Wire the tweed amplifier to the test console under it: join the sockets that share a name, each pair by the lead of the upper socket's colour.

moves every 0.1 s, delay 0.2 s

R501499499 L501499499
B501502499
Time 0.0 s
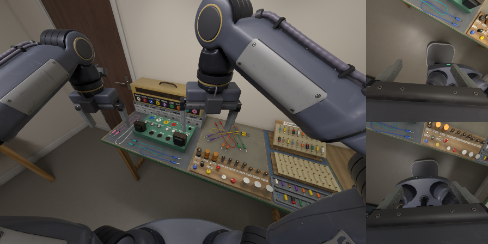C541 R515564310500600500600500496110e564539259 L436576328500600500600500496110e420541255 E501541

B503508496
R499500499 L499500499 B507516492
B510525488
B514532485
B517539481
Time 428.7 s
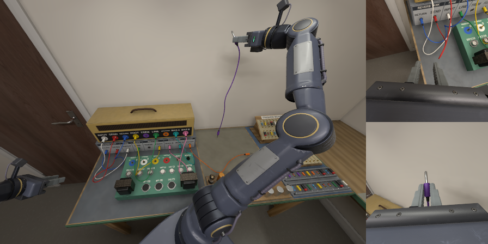C541 R558523410444513582582500557012e572556298 L358645315516580558597500474028e361609204 E460541

hold
hold
hold
hold
hold
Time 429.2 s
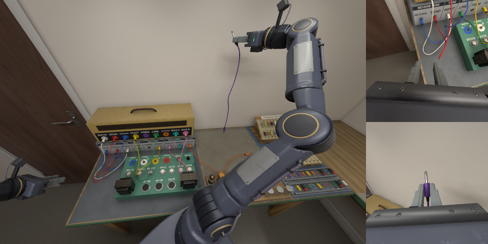C541 R558523410444513582582500557012e572556298 L358645315516580558597500474028e361609204 E460541

hold
hold
hold
hold
hold
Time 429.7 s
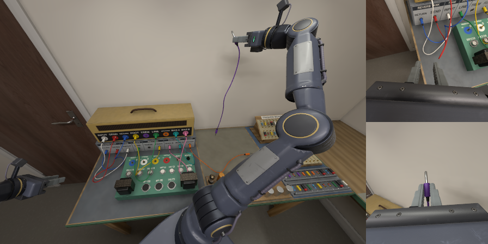C541 R558523410444513582582500557012e572556298 L358645315516580558597500474028e361609204 E460541

hold
hold
hold
hold
hold
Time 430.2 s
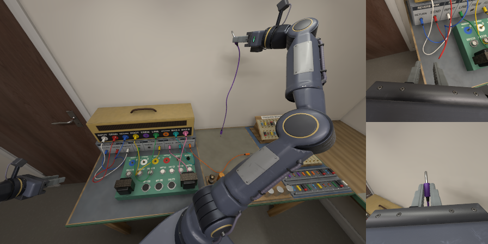C541 R558523410444513582582500557012e572556298 L358645315516580558597500474028e361609204 E460541

hold
hold
hold
hold
hold
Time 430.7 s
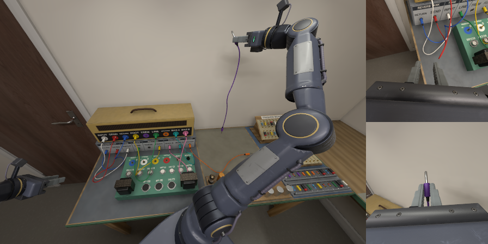C541 R558523410444513582582500557012e572556298 L358645315516580558597500474028e361609204 E460541

hold
hold
hold
hold
hold
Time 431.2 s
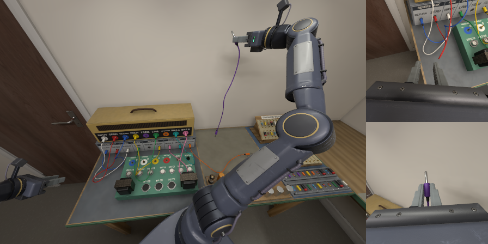C541 R558523410444513582582500557012e572556298 L358645315516580558597500474028e361609204 E460541

hold
hold
hold
hold
hold
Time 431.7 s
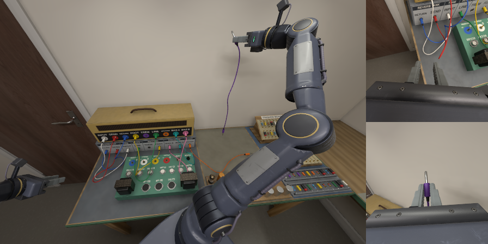C541 R558523410444513582582500557012e572556298 L358645315516580558597500474028e361609204 E460541

hold
hold
hold
hold
hold
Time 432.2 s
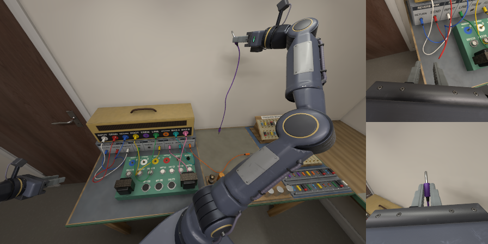C541 R558523410444513582582500557012e572556298 L358645315516580558597500474028e361609204 E460541

hold
hold
hold
hold
hold
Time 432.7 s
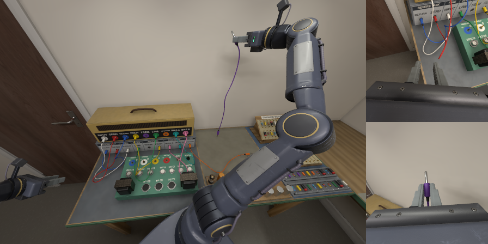C541 R558523410444513582582500557012e572556298 L358645315516580558597500474028e361609204 E460541

hold
hold
hold
hold
hold
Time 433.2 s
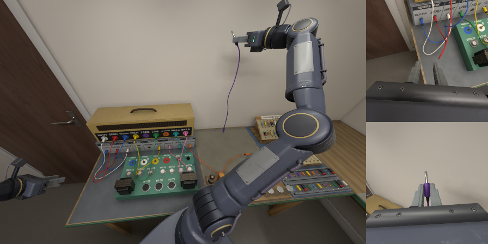C541 R558523410444513582582500557012e572556298 L358645315516580558597500474028e361609204 E460541

hold
hold
hold
hold
hold
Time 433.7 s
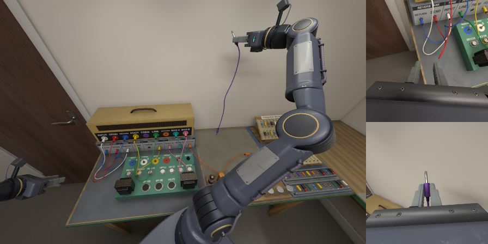C541 R558523410444513582582500557012e572556298 L358645315516580558597500474028e361609204 E460541

hold
hold
hold
hold
hold
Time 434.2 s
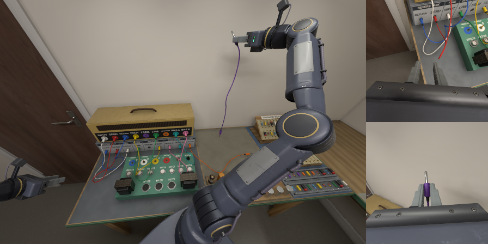C541 R558523410444513582582500557012e572556298 L358645315516580558597500474028e361609204 E460541

hold
hold
hold
hold
hold
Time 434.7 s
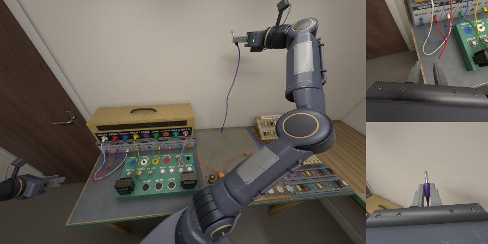C541 R558523410444513582582500557012e572556298 L358645315516580558597500474028e361609204 E460541

hold
hold
hold
hold
hold
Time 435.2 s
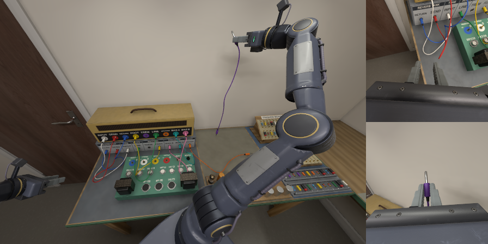C541 R558523410444513582582500557012e572556298 L358645315516580558597500474028e361609204 E460541

hold
hold
hold
hold
hold
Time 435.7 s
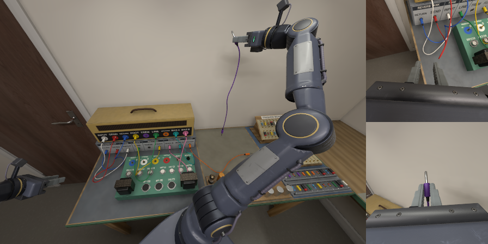C541 R558523410444513582582500557012e572556298 L358645315516580558597500474028e361609204 E460541

hold
hold
hold
hold
hold
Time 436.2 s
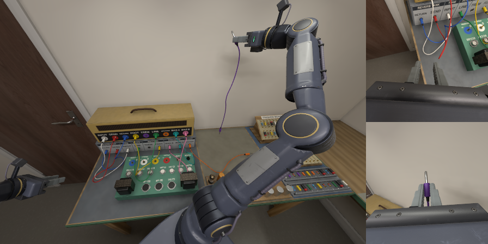C541 R558523410444513582582500557012e572556298 L358645315516580558597500474028e361609204 E460541

hold
hold
hold
hold
hold
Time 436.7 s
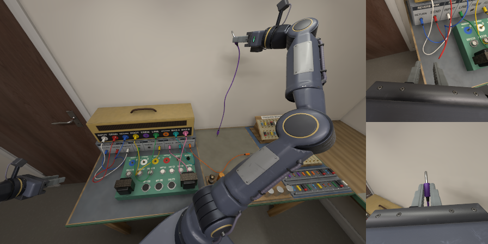C541 R558523410444513582582500557012e572556298 L358645315516580558597500474028e361609204 E460541

hold
hold
hold
hold
hold
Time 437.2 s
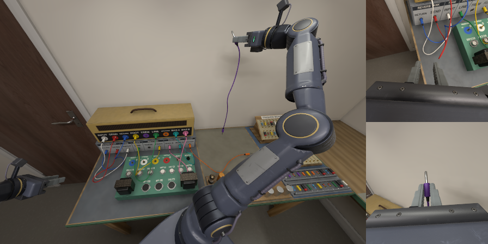C541 R558523410444513582582500557012e572556298 L358645315516580558597500474028e361609204 E460541

hold
hold
hold
hold
hold
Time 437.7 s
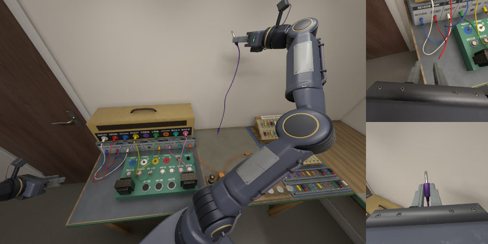C541 R558523410444513582582500557012e572556298 L358645315516580558597500474028e361609204 E460541

hold
hold
hold
hold
hold
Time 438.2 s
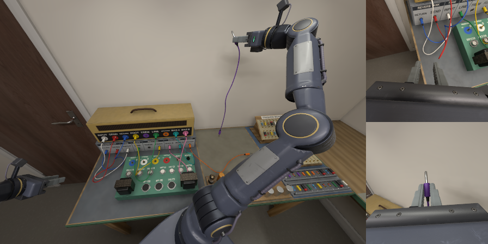C541 R558523410444513582582500557012e572556298 L358645315516580558597500474028e361609204 E460541

hold
hold
hold
hold
hold
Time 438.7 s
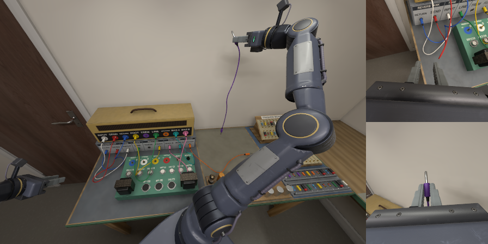C541 R558523410444513582582500557012e572556298 L358645315516580558597500474028e361609204 E460541

hold
hold
hold
hold
hold
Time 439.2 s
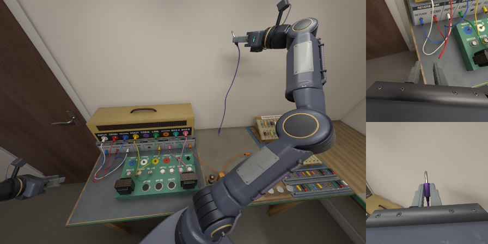C541 R558523410444513582582500557012e572556298 L358645315516580558597500474028e361609204 E460541

hold
hold
hold
hold
hold
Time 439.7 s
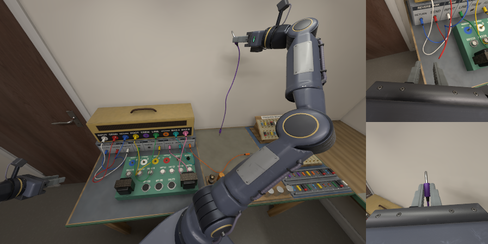C541 R558523410444513582582500557012e572556298 L358645315516580558597500474028e361609204 E460541

hold
hold
hold
hold
hold
